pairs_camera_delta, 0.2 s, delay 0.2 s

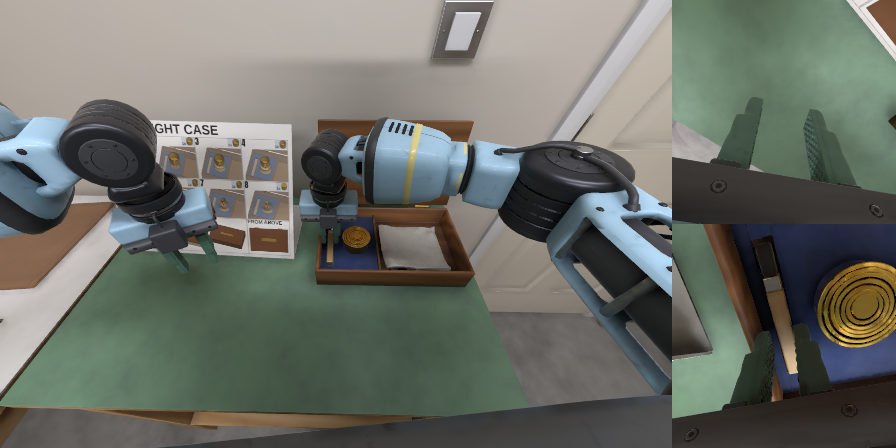R -14 30 553, 0 68 73, 100 1 -1, 18. L -231 60 402, 0 69 72, 90 -31 30, 35. Base. Camera 483, 0 -69 -73

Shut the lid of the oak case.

R: position x=+9 y=-46 z=-52 rotation rx=+2.3 ry=-4.4 rz=-8.5 | L: position x=+0 y=+0 z=+0 | base forward=+0 left=+0 turn_left=+0.0
